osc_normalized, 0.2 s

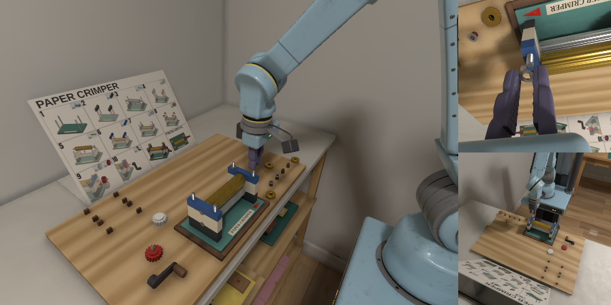R 439 53 956, -1 0 -100, 0 100 0, 15. Camera 207 479 1277, 50 -69 -52, -81 -59 2

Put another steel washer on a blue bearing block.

[0.001, 0.005, -0.010, 0.000, 0.000, 0.000, 1.00]
